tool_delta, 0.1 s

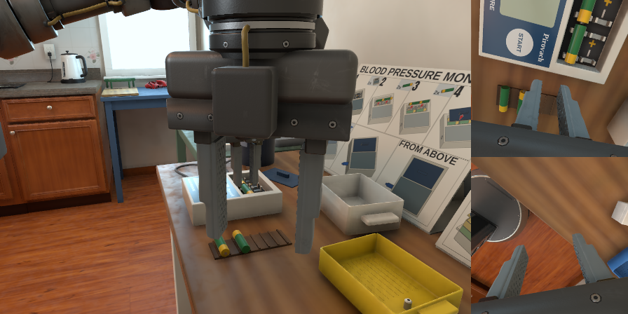R 16 123 211, 0 100 0, 95 0 -31, 54. L 17 220 546, 0 100 1, 95 0 30, 20. Camera 310, 0 32 95, 100 1 0

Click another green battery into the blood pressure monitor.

R500500500500500500500 L454480503500500499503
